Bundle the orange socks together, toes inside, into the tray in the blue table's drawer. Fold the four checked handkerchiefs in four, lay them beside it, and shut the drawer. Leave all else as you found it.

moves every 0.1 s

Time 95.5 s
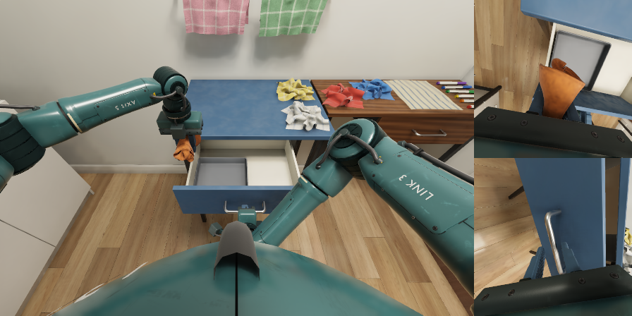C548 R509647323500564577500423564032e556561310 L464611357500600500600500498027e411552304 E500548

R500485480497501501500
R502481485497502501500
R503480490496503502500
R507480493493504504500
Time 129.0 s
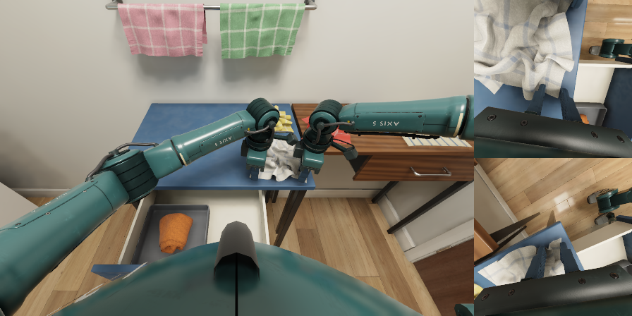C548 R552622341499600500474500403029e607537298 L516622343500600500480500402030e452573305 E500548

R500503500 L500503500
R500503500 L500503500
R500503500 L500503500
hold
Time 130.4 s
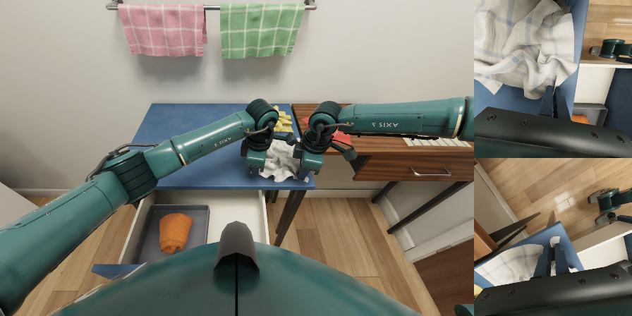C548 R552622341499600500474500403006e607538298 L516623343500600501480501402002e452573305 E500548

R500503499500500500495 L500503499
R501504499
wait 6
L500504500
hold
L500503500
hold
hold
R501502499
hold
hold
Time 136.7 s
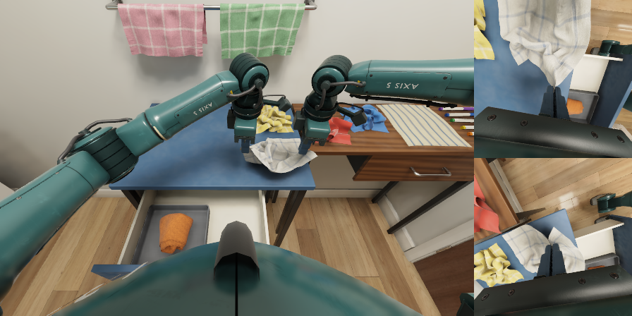C548 R548598345500600505486505401002e606528297 L507597346500600505489505401002e444564309 E500548

R488471505505496500500 L483471504506497500500e477473507
R487471503506496500500 L482472503505497500500e476474505
R486472502506497500500 L481472502505497500500e476474503
R487474501505497499500 L482474501505497500500e479475502
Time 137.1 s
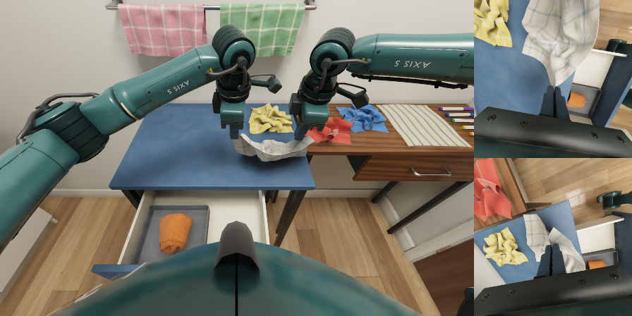C548 R542586347500599513491513401002e604522297 L499586347500599514493514401002e435553311 E500548

R487473500504497499500 L482474500504498500500e478475500
R486473499504497500500 L480474499504498500500e478480498
R485474499505497500500 L479473498505498500500e478478497
R483475498505498499500 L480474497505498499500e476477495
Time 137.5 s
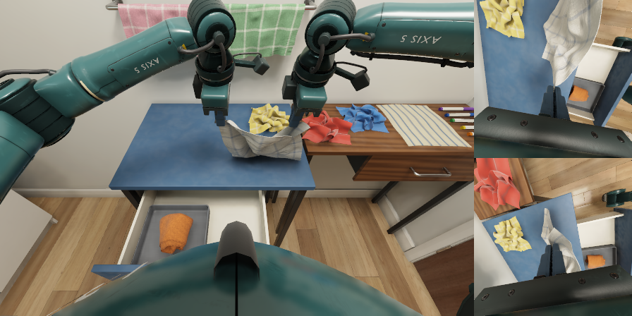C548 R536574347500598520495520402002e602517298 L491574347500598520496520402002e425543311 E500548

R483475497505498499500 L479475496504498499500e477479494
R482476496505498500500 L477475496504498500500e477477492
R482477496505498500500 L477476496505498500500e478477491
R483479496504498499500 L480479495505499500500
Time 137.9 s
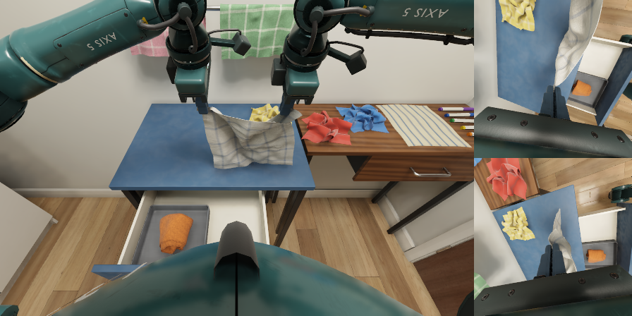C548 R529564345500596527498527404002e597511298 L482564345500596527499527404002e415533308 E500548

R485482496503498499500 L482483495503499500500
R489487497502499500500 L487488497502499500500
R493492498502499500500 L491491498
R496496499 L496496499501500500500
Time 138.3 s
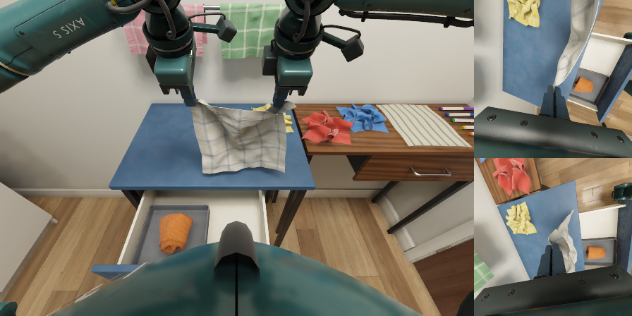C548 R525559344500595530500530405002e594508299 L477559344500595530500530405002e410531305 E500548

hold
hold
hold
hold
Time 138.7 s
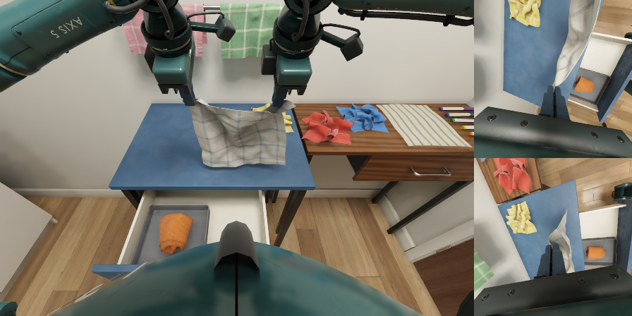C548 R524559344500595530500530405002e594508299 L477559344500595530500530405002e410531305 E500548

hold
hold
hold
hold
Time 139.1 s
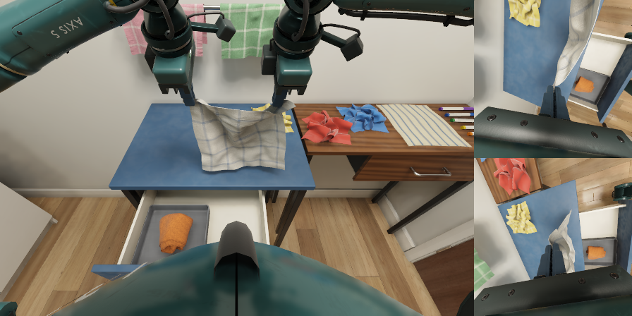C548 R525559344500595530500530405002e594508299 L477559344500595530500530405002e410531305 E500548

hold
hold
hold
hold
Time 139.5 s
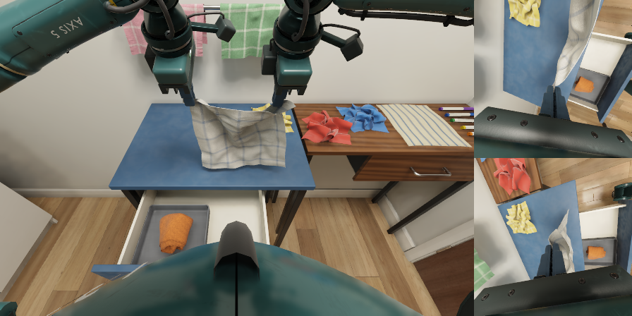C548 R525559344500595530500530405002e594508299 L477559344500595530500530405002e410531305 E500548

hold
hold
hold
hold
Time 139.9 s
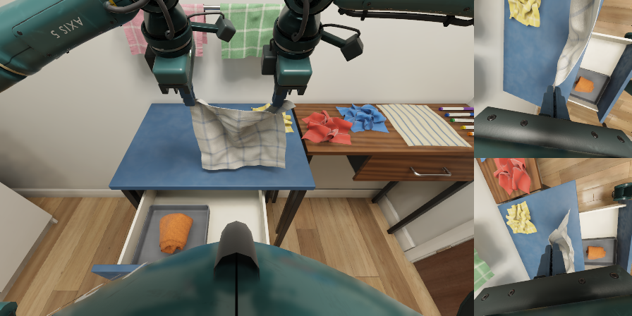C548 R525559344500595530500530405002e594508299 L477559344500595530500530405002e410531305 E500548

hold
hold
hold
R501503497e500498499 L498501496
R501507494499500500500e503499498 L495502492499500500500e492495495
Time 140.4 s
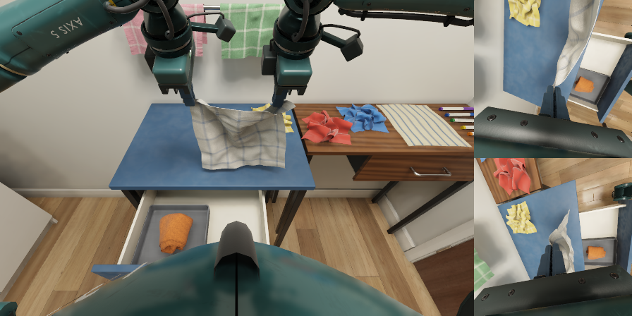C548 R525560343500595530500530405002e594507299 L477559343500595530500530405002e409531304 E500548

R502511491498500501500 L492503489498500500500e489491493
R502514491497500501500 L490505489497500500500e489495493
R502518494497500500500 L492509492497500500500e491502495
R501520499497500500500 L494512498497500500500
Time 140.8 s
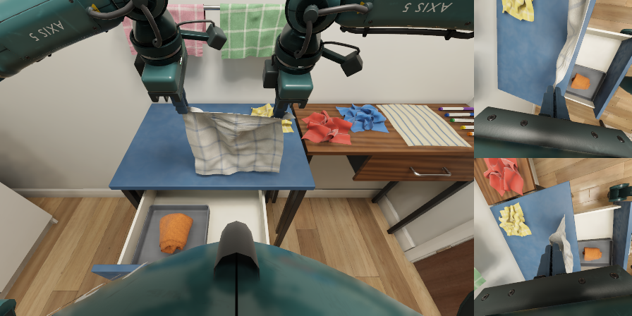C548 R525565340500596527500527404002e595509299 L473562339500596527500527404002e405529302 E500548

R500519508 L497515508497500500500
R500519516499500500500 L499518516
R500518519499500500500 L500519520499500500500
R500518519499500500500 L500518520499500500500
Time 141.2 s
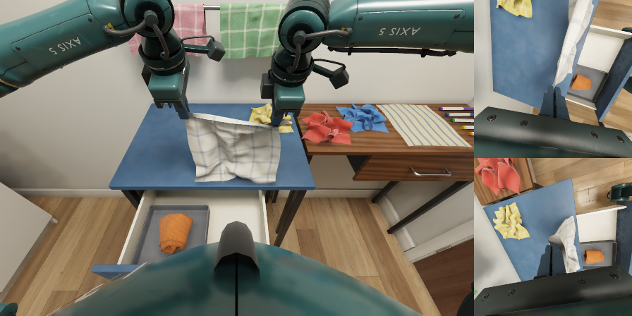C548 R525573345499597524500524403002e594514301 L472569344500597524500524403002e406533303 E500548

R500518518499500500500 L500517519499500500500
R500518518499500500500 L500518519499500500500
R500517518499500500500 L500518518
R500517518499500500500 L501518519499500500500
